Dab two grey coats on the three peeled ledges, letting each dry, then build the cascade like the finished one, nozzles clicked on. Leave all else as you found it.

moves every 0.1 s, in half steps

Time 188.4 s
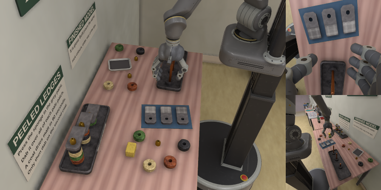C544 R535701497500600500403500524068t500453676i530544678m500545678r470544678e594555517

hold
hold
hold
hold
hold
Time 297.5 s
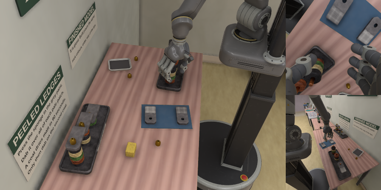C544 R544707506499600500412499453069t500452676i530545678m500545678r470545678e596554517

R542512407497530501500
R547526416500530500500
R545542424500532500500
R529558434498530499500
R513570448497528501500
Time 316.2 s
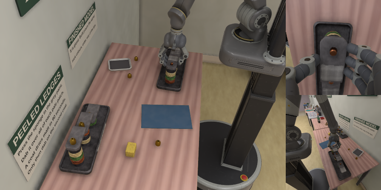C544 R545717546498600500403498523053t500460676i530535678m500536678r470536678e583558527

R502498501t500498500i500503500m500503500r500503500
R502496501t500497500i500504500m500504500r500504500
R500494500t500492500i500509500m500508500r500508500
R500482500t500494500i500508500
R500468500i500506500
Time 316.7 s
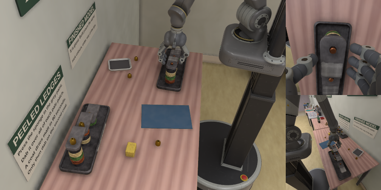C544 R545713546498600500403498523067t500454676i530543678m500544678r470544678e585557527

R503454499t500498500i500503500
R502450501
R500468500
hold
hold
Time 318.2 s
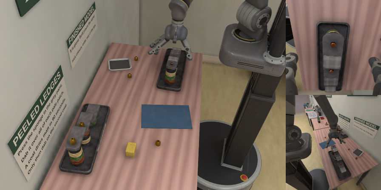C544 R545706546498600500403498523152t500410677i530619662m500590678r470622659e595553527

R495498502t500502499i500506494m500496500
R470500505500496500500t500512500i500504496m500488500
R439502510500492500500
R415504513500490500500t500510499m500490499
R402506516500490500500t500508499m500490499
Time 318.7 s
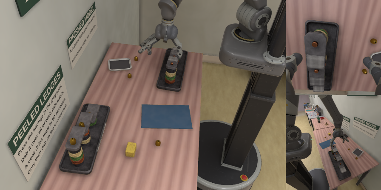C544 R530706549499600500401499517131t500421676i530624657m500575678r470625657e587556526

R398508516500488500500t500507499m500489499
R398508516500488500500t500506500m500488500
R398510516500488500500t500507500m500487500e435546496
R400516517500488500500t500507500m500487501
R408530514499488502500t500508500m500488500
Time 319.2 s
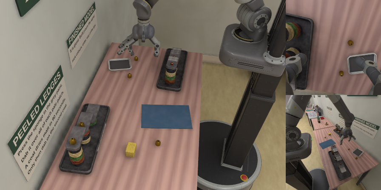C544 R503710554501600500400501505102t500431676i530624657m500556678r470625657e568569525

R417544514499488502500t500509500m500488500
R431558512499488502500t500509500m500488500
R445570511501488503500t500510500m500488500
R463578506501490503500t500510500m500488500
R478578504501492503500t500510500m500488500
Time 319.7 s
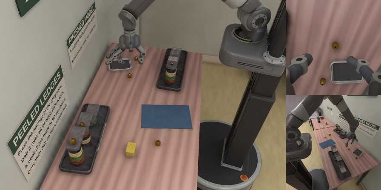C544 R487728557501600500400501495071t500444676i530624657m500538678r470625657e551586530

R490564502499492502500t500509500m500490500
R497544501t500511500m500495500
R500520500501498503500t500511500m500496500
R502506501t500512500m500498500
Rt500512500
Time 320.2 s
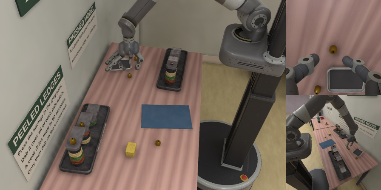C544 R486736557500600500400500491048t500459676i530624657m500530678r470625657e547593531

Rt500501499m500498499
Rt500504499i500498502m500493498r500498502
R500504500t500505500i500501500m500501500r500500499
R500520500t500505500m500502501r500500499
R502538501t500505500r500501499e486526502
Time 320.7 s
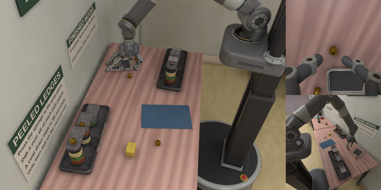C544 R486739557500600501400500491040t500466676i530624657m500529678r470624657e546594532

R502546501t500503499i500499501m500495499r500500501e484530501
R501544498t500502500i500501498m500501500r500501500e485528504
R500532500499500502500e488522505
R500522500
R500512500i500505496
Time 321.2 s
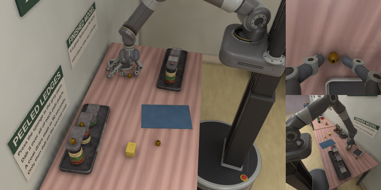C544 R486748557500600500400500491038t500468676i530620661m500529678r470625657e542601532

Ri500505496
hold
Ri500502498
Rt500504500m500496500
Rt500512500m500488500
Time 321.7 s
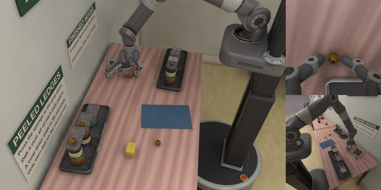C544 R486749557500600500400500491037t500469676i530624657m500529678r470625657e542601532

Rt500512500m500488500
Rt500502500m500499500
Rt500507498i500497502m500490496r500498501
Rt500514494i500493506m500477490r500495504
Rt500522490i500492506m500467484r500492506
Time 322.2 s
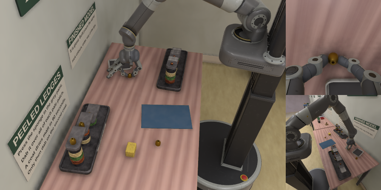C544 R486749557500600500400500491018t500478675i530620661m500519677r470618663e542601532

Ri500492506r500493505
Rt500521491i500492506m500468485r500495504
R500498500i500492505r500498501
R502492501i500492505
R505472503i500492505r500500499
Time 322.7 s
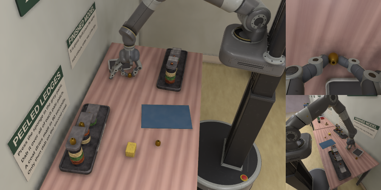C544 R487747557500600500400500491017t500479675i530608669m500519677r470605672e542601532

R514450507i500492505
R537438521i500492505r500504497
R560438532500504500500i500492504r500505497
R574444539498508499500
R581452543499510497500
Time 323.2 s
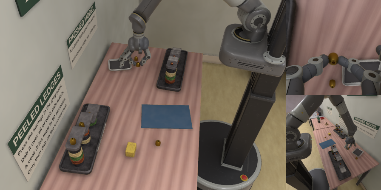C544 R501732564499600500400499495017t500479675i530597675m500519677r470606671e552585536

R585458545501512498500i500497501
R587460546501512498500
R587462546499510497500
R586462548499510497500
R586464548501512498500e548458515
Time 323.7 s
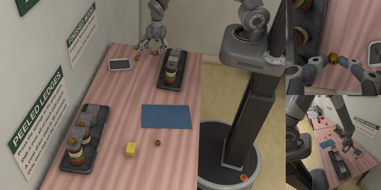C544 R522722575499600500400499505017t500479675i530594676m500519677r470608670e566570543

R587464546501512498500e549460513
R586466543501512498500e551464519
R587474546501512498500e547468522
R584492547498510499500e536480527
R580512542498508499500e519494534
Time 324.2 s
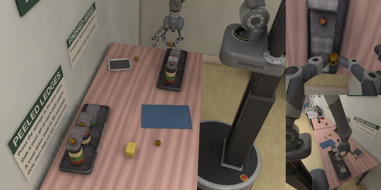C544 R549715588499600500401499516017t500479675i530594676m500519677r470608670e580560549

R562538533e494512544
R538560522e474528552
R517558511e470532546
R505542503e478524531
R502520501e487512516
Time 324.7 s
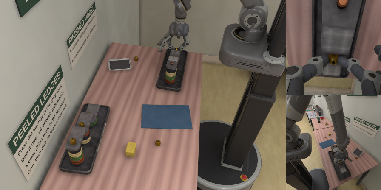C544 R556727592500600499402500517017t500479675i530594676m500519677r470608670e575566561

Re496504504
hold
hold
R498502499
R496506498
R498508499
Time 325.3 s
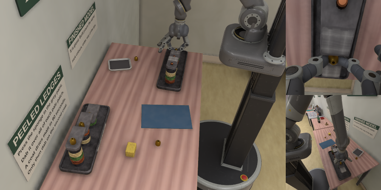C544 R556729592500600500402500517017t500479675i530594676m500519677r470608670e574567562

R500508500
R500508500
R498508499
R498510499
R500510500
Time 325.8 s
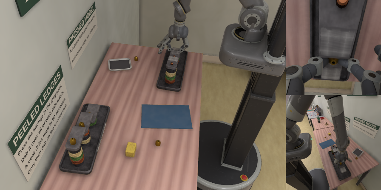C544 R556731592500600500402500517017t500479675i530594676m500519677r470608670e573569563

R500512500
R500514500
R500516500
R500516500
R498512499
